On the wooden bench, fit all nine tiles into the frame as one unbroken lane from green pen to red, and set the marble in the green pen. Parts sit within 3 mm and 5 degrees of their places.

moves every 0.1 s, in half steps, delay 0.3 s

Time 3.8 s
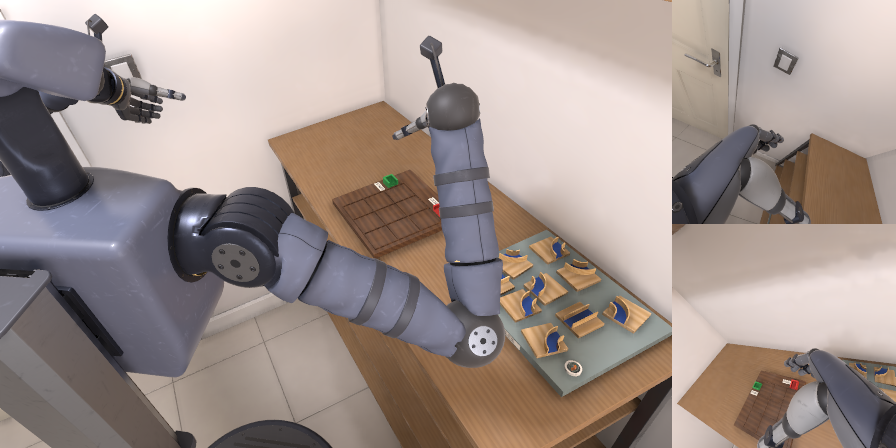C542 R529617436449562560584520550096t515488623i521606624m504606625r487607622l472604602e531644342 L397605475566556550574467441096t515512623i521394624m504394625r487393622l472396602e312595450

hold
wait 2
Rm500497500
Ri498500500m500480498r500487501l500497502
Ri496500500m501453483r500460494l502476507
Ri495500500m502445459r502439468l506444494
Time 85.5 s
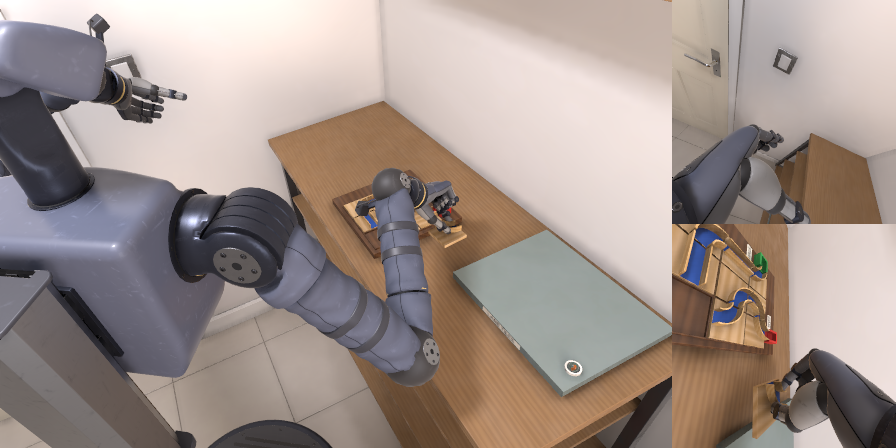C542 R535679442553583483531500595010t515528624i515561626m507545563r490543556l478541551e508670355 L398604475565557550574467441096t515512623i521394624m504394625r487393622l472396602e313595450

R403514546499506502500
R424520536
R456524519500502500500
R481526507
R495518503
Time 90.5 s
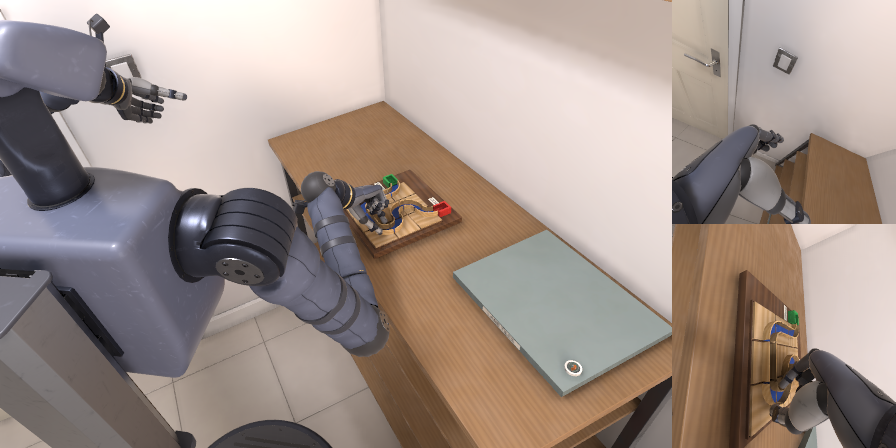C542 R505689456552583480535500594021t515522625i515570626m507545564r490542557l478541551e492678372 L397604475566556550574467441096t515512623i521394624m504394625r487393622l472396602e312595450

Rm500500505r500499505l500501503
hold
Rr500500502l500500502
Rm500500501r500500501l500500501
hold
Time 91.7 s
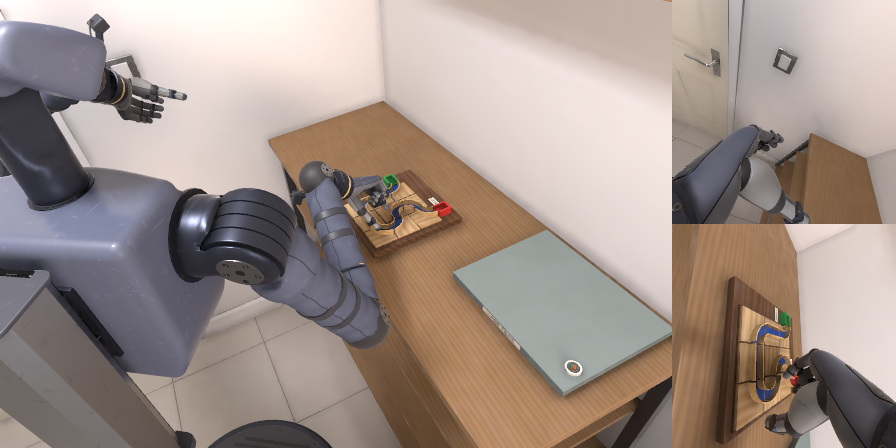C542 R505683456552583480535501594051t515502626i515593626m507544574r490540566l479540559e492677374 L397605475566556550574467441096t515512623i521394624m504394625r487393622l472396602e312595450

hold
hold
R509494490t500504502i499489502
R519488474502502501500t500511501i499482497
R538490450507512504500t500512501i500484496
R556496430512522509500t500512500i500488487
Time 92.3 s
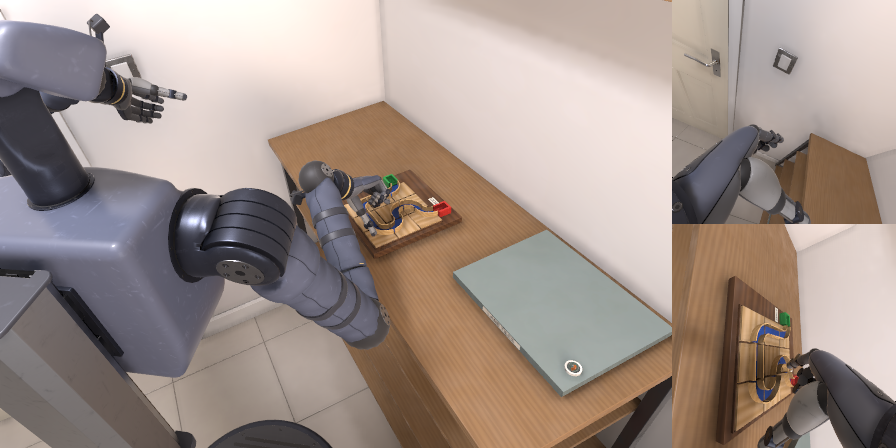C542 R505683455552583480535501594070t515488623i515603624m507544574r490540566l479539560e493677373 L397605475566556550574467441096t515512623i521394624m504394625r487393622l472396602e312595450

R568500417516528510500i501489485
R572500410518532511500i501489489
R574498408518532511500t500500497i502490495
R574498408517532513500t501506493i501494499
R572498408517532513500t501512485i501495500
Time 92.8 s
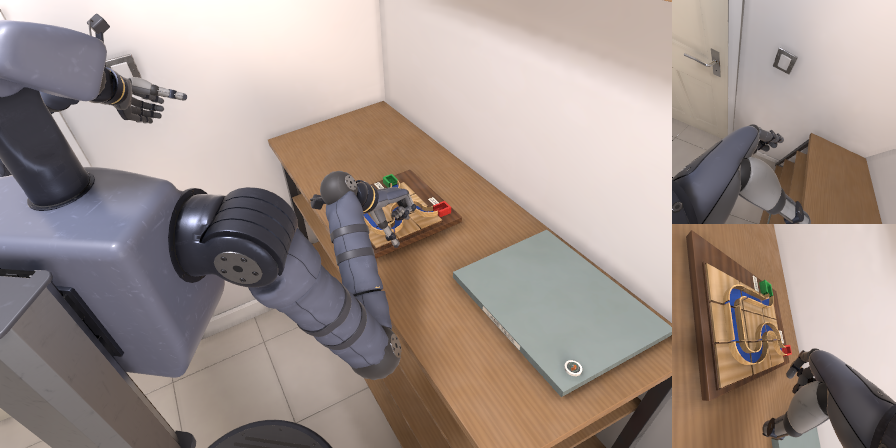C542 R520682436541590481554493584041t515504625i516577608m507544574r490540566l479539560e496677354 L398604475566556550574467441096t515512623i521394624m504394625r487393622l472396602e312595450

R572500408516532510500t500511484e481490423
R575500406516530510500t500509489e477490432
R575498406518530511500t501508496e471494445
R573498406518532511500t501503499e473496455
R573500406516532510500i500497498m500500499r500500499l500500499e476494467
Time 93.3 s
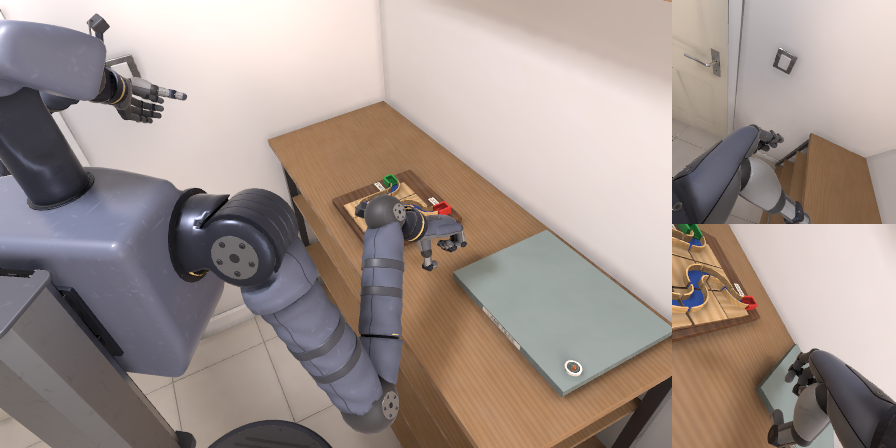C542 R541682410524596488577488563024t516517608i517569608m507544574r490540566l479539560e491675332 L397604475566556550574467441096t515512623i521394624m504394625r487393622l472396602e312595450

R575500406516532510500t500502500i499500500m499500500r500500501l500501500e482494474
R574500408518532511500t500502499i500499499r500500499
R573500406518532511500t500505498i500497499m500500498r500500498l500500498
R573502406518532511500t500502500i500501501m500500501r499500500l500499500
R572506408518532511500m500500501r500500501
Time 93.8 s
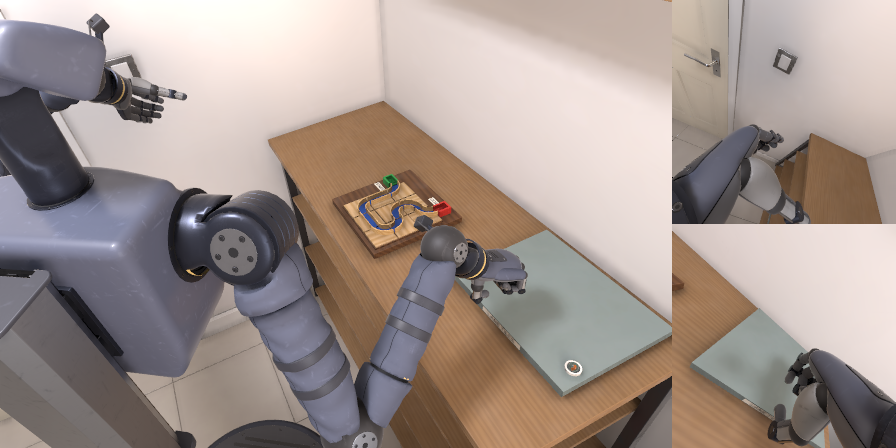C542 R561682385511599500593490535018t517523607i517568607m506544574r490540566l479540560e485674323 L397604475566556550574467441096t515512623i521394624m504394625r487393622l472396602e312595450

R570512411516530510500l500500501
R558522422514526510500i500501500
R543530441511522507500
R525530467505514503500
R509526488501508502500
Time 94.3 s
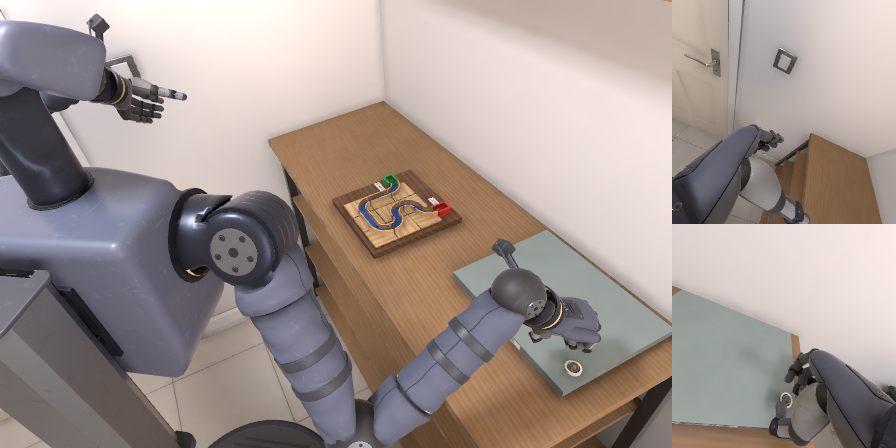C542 R579685360501599515600498506016t517525607i517569608m506544574r490540566l478539559e488673322 L397604475566556550574467441096t515512623i521394624m504394625r487393622l472396602e312595450

R501516496
hold
hold
R499500502
hold
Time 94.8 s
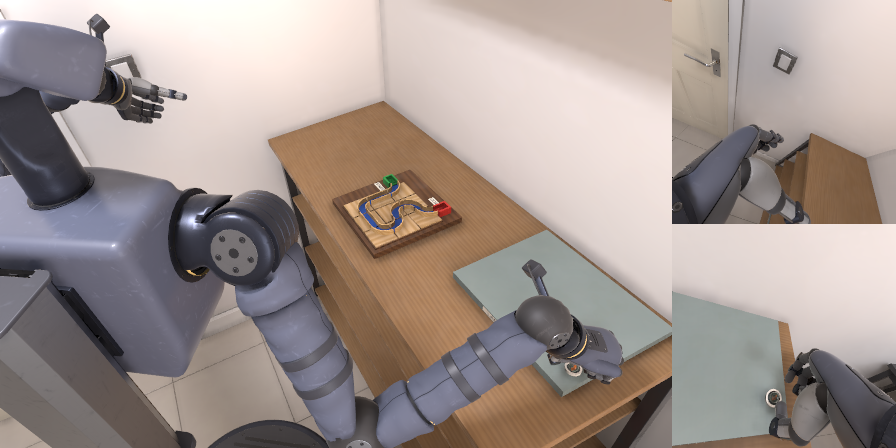C542 R583690356500598518600500498017t517525607i517569608m506544574r490540566l478539559e488673323 L397605475566556550574467441096t515512623i521394624m504394625r487393622l472396602e312595450

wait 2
R500514500t501505500i501495500
R502528501
R502532501502500499500i500495500
R500526500t500502500i500495500
R498518499500500500500i500495500
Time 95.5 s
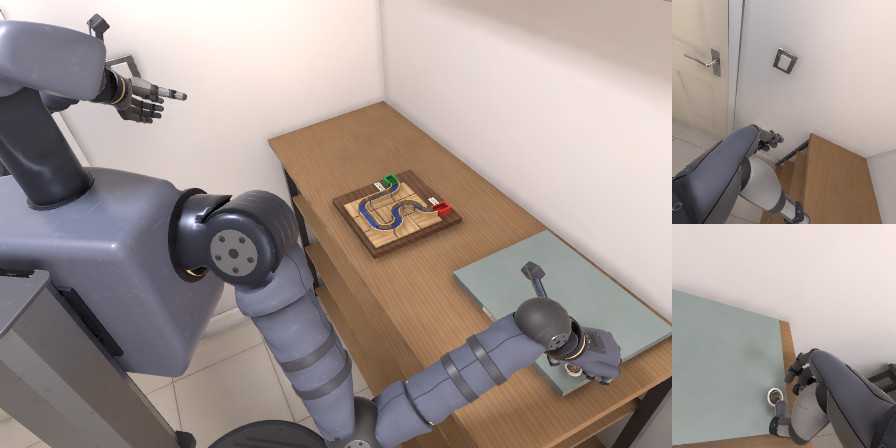C542 R583693356500598517600500498011t517528607i518565608m506544574r490540566l478539559e487674324 L397604475566556550574467441096t515512623i521394624m504394625r487393622l472396602e312595450

R500510500t500502500i501495500
Rt500503500i501495500
Rt500504500i500495500
Rt500501500i500499500
Rt500501498i500498498m500500499r500500499
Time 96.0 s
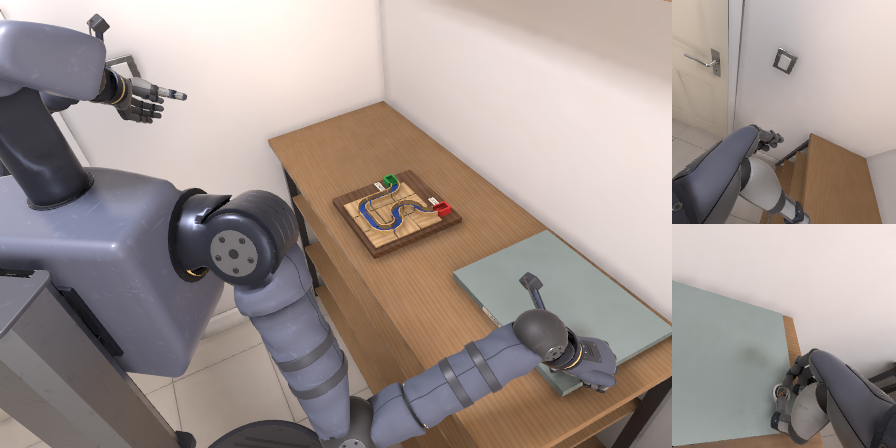C542 R583698356500598518600500498005t517532607i519559608m506543574r490540566l478539559e485675325 L397605475566556550574467441096t515512623i521394624m504394625r487393622l472396602e312595450

Rt501504497i501495496m500500497r500500497l501500497
hold
Ri501494497m500500497r500500497
Rt500504498m500500497r500500497l501501497
R498496499m500500497
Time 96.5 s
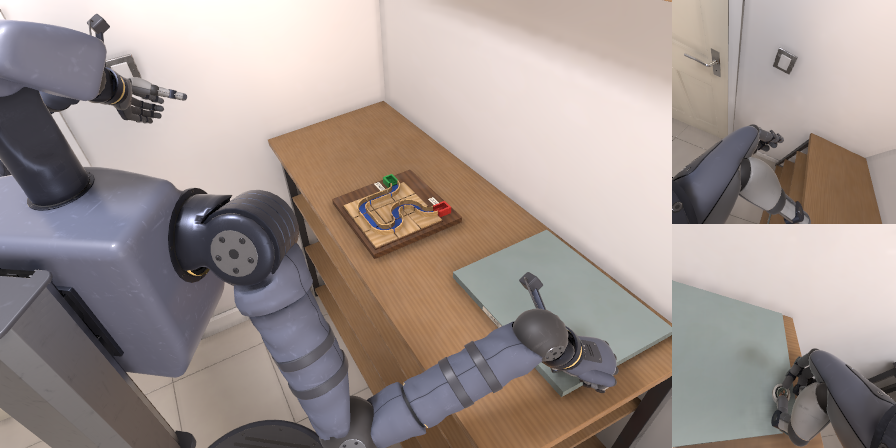C542 R583698356500598518600500498003t518532607i518558608m506544572r490540564l479539557e485675325 L397605475566556550574467441096t515512623i521394624m504394625r487393622l472396602e312595450

R498480501m500500497r500500497
R495464509m500500497r500500497l500500498
R484452537500496500500
R469450570500492500500m500500497r500501498l500500498
R458464596500492500500
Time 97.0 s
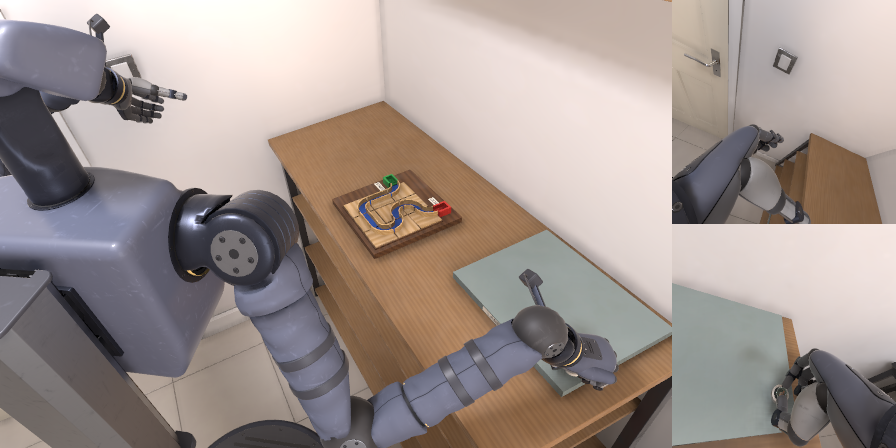C542 R582693357500598518600500498003t518532607i518558608m506544567r490540560l479540554e486674324 L397604475566556550574467441096t515512623i521394624m504394625r487393622l472396602e312595450

R451482611500490500500
R448494616500490500500t499504497m500501498r499501499l500501499
R448498616499490502500e505512543
R448498616499490502500e508510546
R448498616502490501500r500501499l500501499
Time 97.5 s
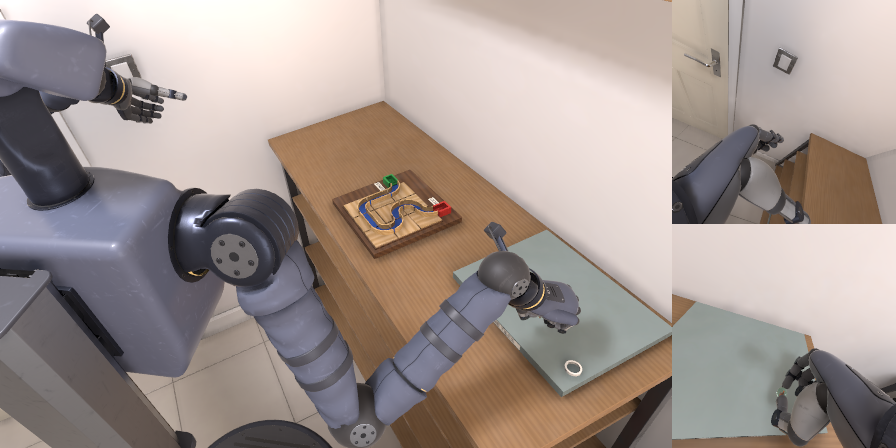C542 R571686383500598518600499506004t518533607i518558608m506544564r490541557l479540552e488677333 L397605475565557550574467441096t515512623i521394624m504394625r487393622l472396602e312595450

R448500616502490501500
R448500616500490500500
R446500616500490500500
R447500614502490501500
R448500615502490501500
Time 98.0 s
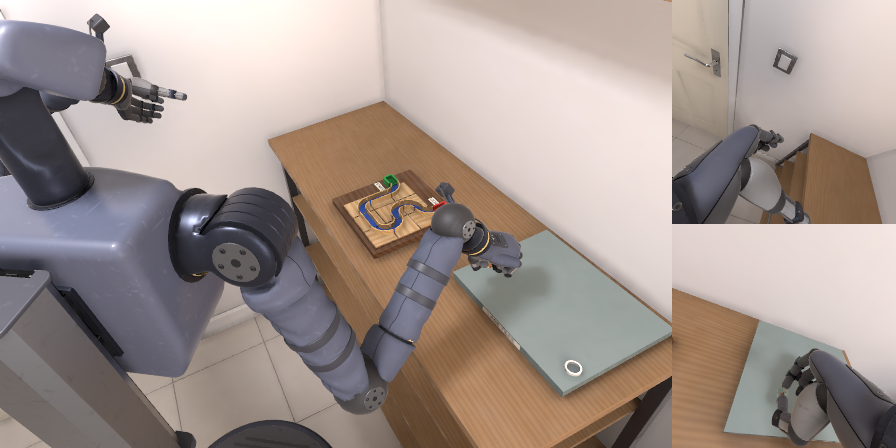C542 R556685416498598517599500515004t517533607i518558608m506545563r490542556l478542551e489679349 L397605475565557550574467441096t515512623i521394624m504394625r487393622l472396602e312595450

R448500616500490500500
R446498616500490500500e500490577
R446498616502490501500
R448500615502490501500
R448500615500490500500
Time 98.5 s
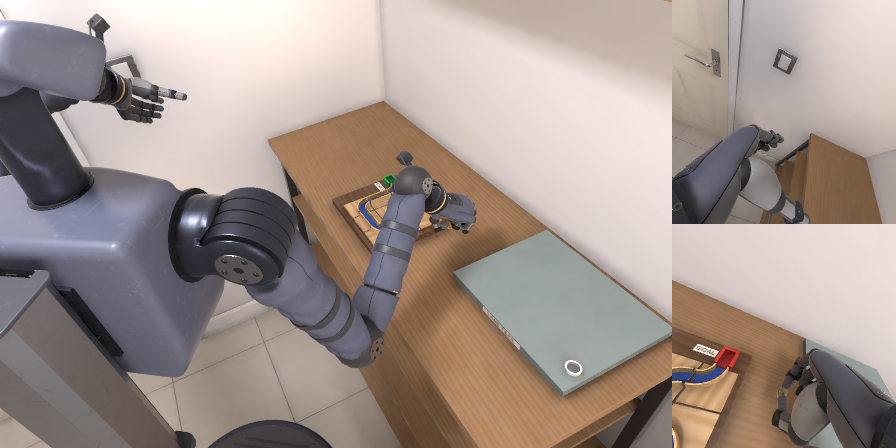C542 R541685448496598517597500525004t517533607i518558608m506545563r490542556l478542551e489679370 L397605475565557550574467441096t515512623i521394624m504394625r487393622l472396602e312595450

R446498616500490500500
R446498616502488501500e503466573
R446500616502490501500e508460569
R450504611502492501500e510454569
R456508596502492501500e502458561
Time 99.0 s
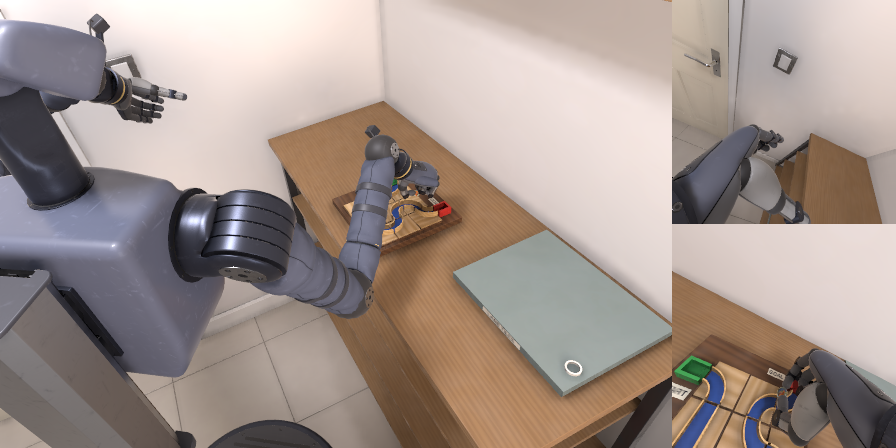C542 R526685481494598517594500534004t517533607i518558608m506545563r490542556l478542551e487672393 L397605475565556550574467441096t515512623i521394624m504394625r487393622l472396602e312595450

R467512576502492501500e500464548
R476518550e505474526
R490520522502498501500e506488510
R498514506
hold
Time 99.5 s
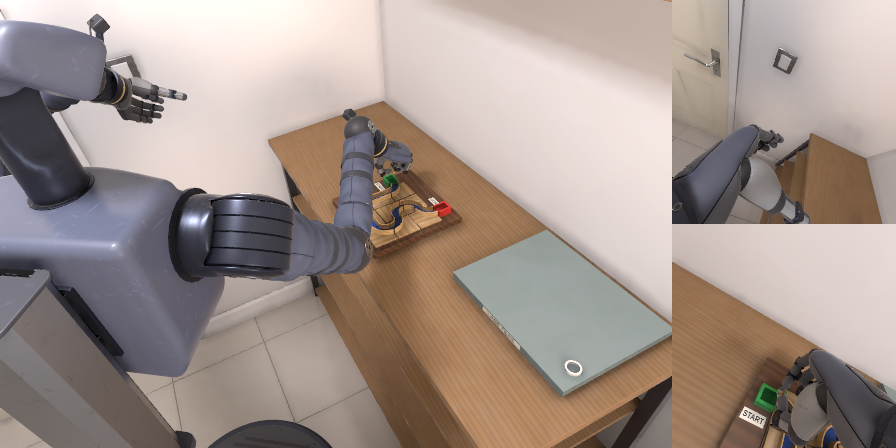C542 R515688505493598516591500540004t517533607i518558608m506545563r490542556l478542551e488661408 L397605475566556550574467441096t515512623i521394624m504394625r487393622l472396602e312595450

hold
hold
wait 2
R501508498
R498516499
R498518499
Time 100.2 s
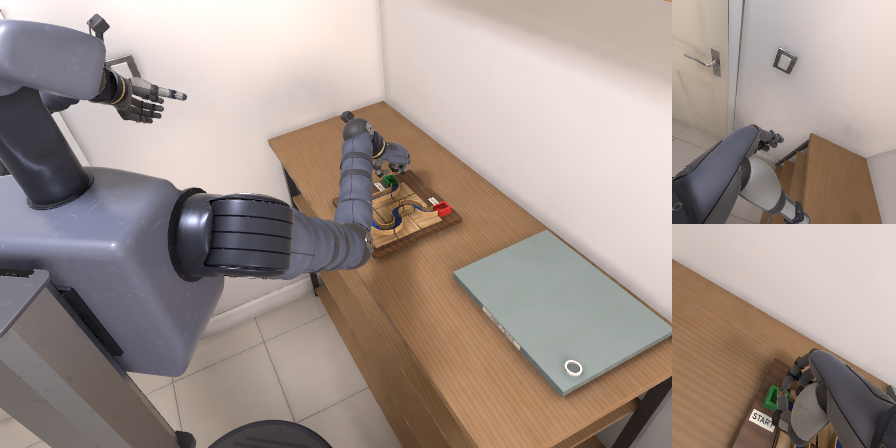C542 R515690506493598517591500541004t517533607i518558608m506545563r490542556l478542551e488661408 L397605475566556550574467441096t515512623i521394624m504394625r487393622l472396602e312595450

R500516500
R501512498
R500506500
R500502500
hold
